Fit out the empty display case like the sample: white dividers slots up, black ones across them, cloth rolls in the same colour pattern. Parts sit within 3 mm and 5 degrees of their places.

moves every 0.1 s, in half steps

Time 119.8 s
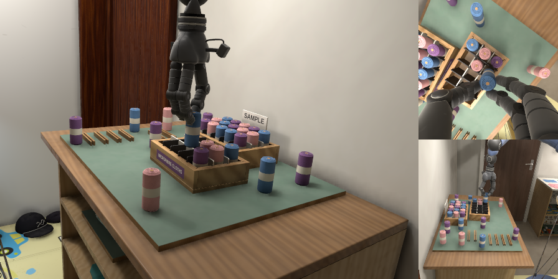C516 R492547450504600500454502411018t500474676i515523678m485506676e481416352

R497544502
R497550502
R498550501e508524501
R497544500e507520503
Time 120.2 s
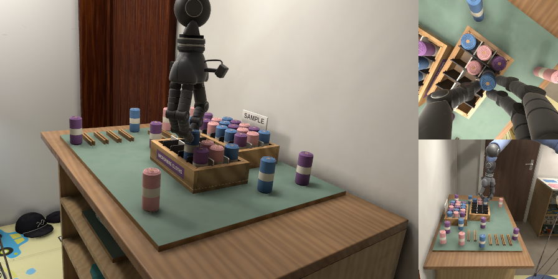C516 R492557450503600500454502411018t500474676i515523678m485506676e484422354

R497534500e504516499
R498526501
R498520501
R498514501
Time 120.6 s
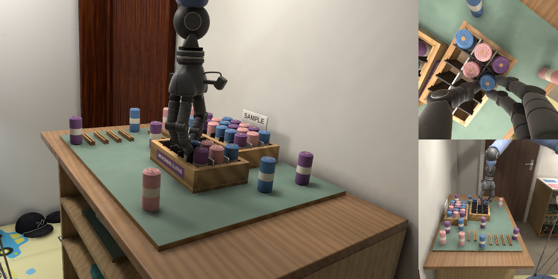C516 R493563450504600500454502411018t500474676i515523678m485506676e485426355

R497508502
R496506501
hold
hold
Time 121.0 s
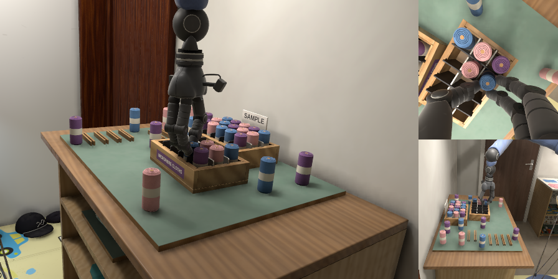C516 R492564450504600500454502411018t500474676i515523678m485506676e485426355

hold
Rt500505499i500492498m500500501
Rt500502499i500497499m500499500
Rt500499500i500501500m500501500
Rt500498500i500502500m500502500
Rt500497500i500503500m500504500
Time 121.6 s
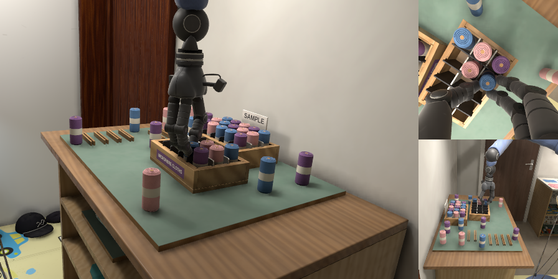C516 R492564450504600500454502411020t500473676i515525678m485507676e485426355

Rt500496500i500504500m500505500
Rt500490500i500510500m500520501
Rt500493501i500512501m500522502
Rt500497501i500511501
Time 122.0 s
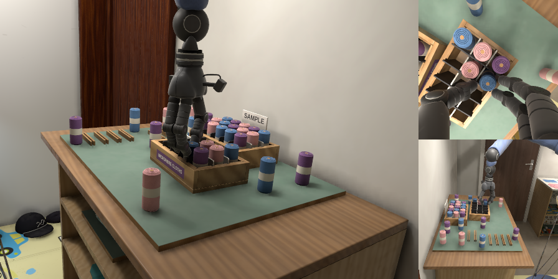C516 R492564450504600500454502411040t500465676i515532678m485522677e485426355

Rt500502501m500510501
Rt500502500i500498500
Ri500496500
Ri500495500
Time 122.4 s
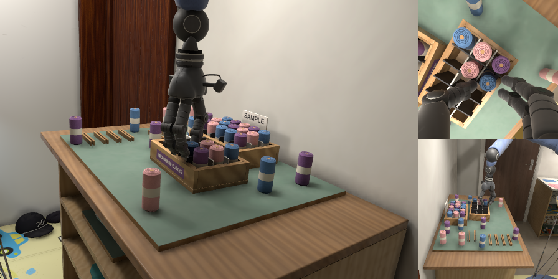C516 R492564450504600500454502411045t500466677i515535678m485532678e485427355

hold
hold
R498478501
R501454502500502500500
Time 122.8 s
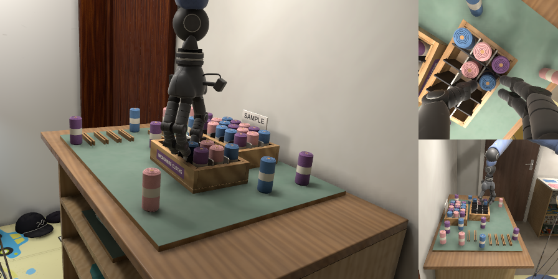C516 R492562450504600500454502411044t500466677i515532678m485532678e485425355

R510434503500516500500
R525428504498534501500
R560450509498550501500e495476506
R590488512498560501500e506500518
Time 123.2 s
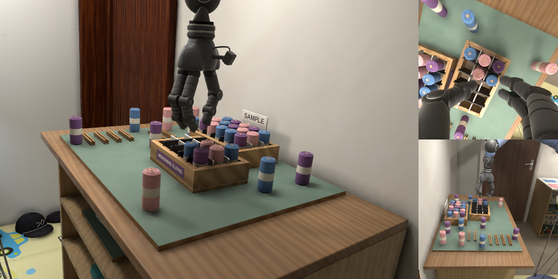C516 R500548451503600499434502425044t500466677i515532678m485532678e483419354

R605506514500566500500e512518524
R607510512500572500500e514526527
R603510510500576500500e515530528
R606508511502578499500e516534533
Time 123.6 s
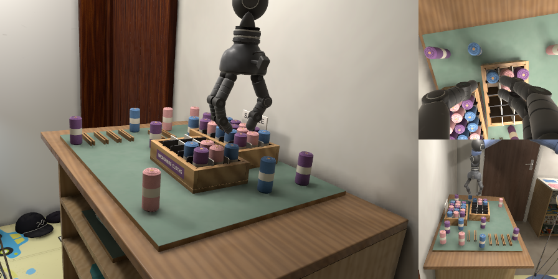C516 R524550453500600498405500470044t500466677i515532678m485532678e486424360

R603510510500574497500e515532538
R604510512500572497500e516534547
R607510512500566497500e517534554
R601510511500556497500
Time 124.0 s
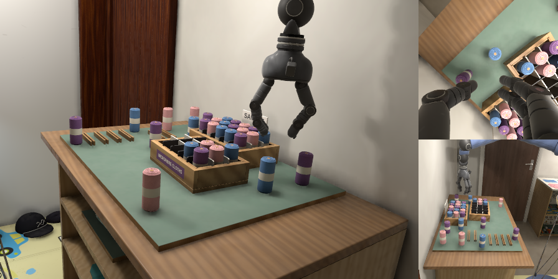C516 R548552456499600499403499525044t500466677i515532678m485532678e490432371

R590516510500542497500
R573520509500528497500
R543526506499514496500
R514528502
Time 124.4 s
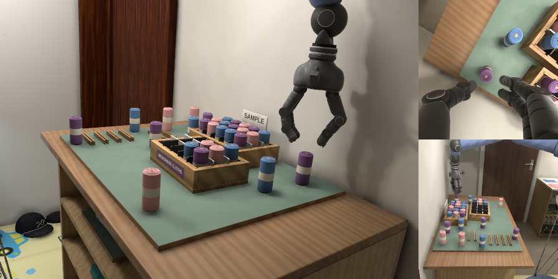C516 R564556457499600500412499547044t500466677i515532678m485532678e492439381

R500518500
hold
hold
hold
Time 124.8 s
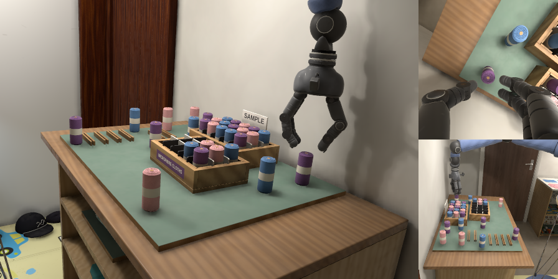C516 R565558457500600499412500547044t500466677i515532678m485532678e492440381

hold
R497518500t500505500i500494500m500495500
R498534497
R498536497501502502500t500505500i500494500m500495500
